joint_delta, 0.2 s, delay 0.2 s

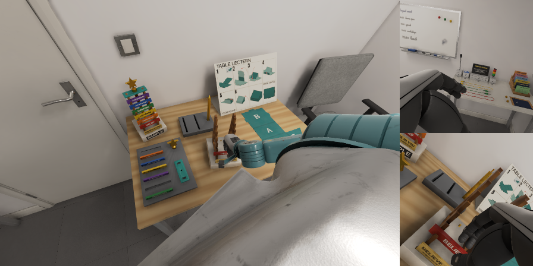R joints -31 64 -18 135 -10 -75 96, 276 -379 913, 8 -7 -99, 82 -56 10, 20, tips 15 29 124, 21 64 125, 4 64 125. L joints 26 119 -5 138 -118 89 -22, 381 484 1345, 75 14 -64, 15 -99 -4, 96, tips 15 12 123, 21 -106 124, 4 -106 125. Torso joints 428. Base. Head -42 51. Camera 90 -51 1480, 47 -42 -77, -67 -75 0

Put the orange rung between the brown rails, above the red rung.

R545340365507224441465501t500500500m500499500 L499500502499501500499500 T499
